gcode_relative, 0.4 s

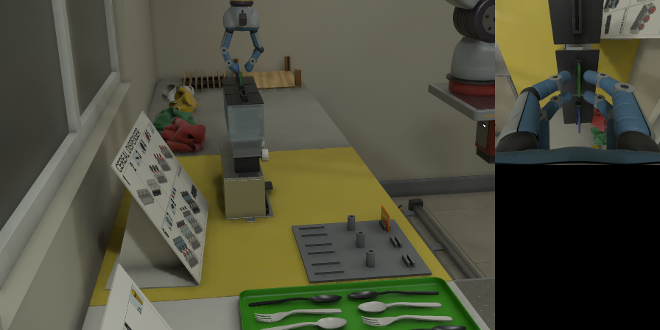R 886 76 354, 5 2 -100, 100 1 5, 18, tips 19 -17 146, 18 17 146, -18 17 146, -18 -17 146. Base. Camera 976 1718 649, -5 -94 -33, -100 7 -4

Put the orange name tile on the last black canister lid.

G91 G1 X-59.0 Y56.6 Z-20.5 A-0.3 B0.2 C0.0 S18.0
